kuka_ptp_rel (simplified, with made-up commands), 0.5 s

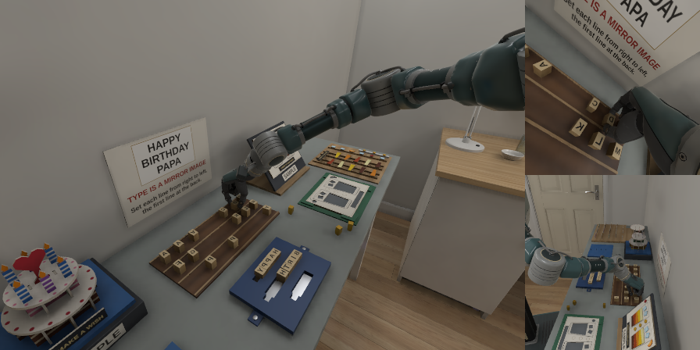R joints 60 59 -87 88 37 -45 68, 594 -318 829, 1 1 -100, 97 -24 0, 9, tips 15 31 125, 16 65 125, 7 44 74, -10 40 66, -21 39 60. Torso joints 751. Base. Camera 344 265 1284, 24 -84 -49, -96 -28 1

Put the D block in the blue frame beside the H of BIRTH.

PTP_REL {A1 1.95, A2 1.67, A3 0.93, A4 2.88, A5 2.26, A6 -2.62, A7 -1.75}
GRIP(0.0)
SET_thumb({thumb_x 0.3, thumb_y 7.8, thumb_z -2.3})
SET_index({index_x 0.1, index_y -6.2, index_z -2.0})
SET_middle({middle_x 0.1, middle_y 0.1, middle_z -3.6})
SET_ring({ring_x 0.0, ring_y 0.0, ring_z -4.4})
SET_little({little_x -0.1, little_y 0.0, little_z -4.3})
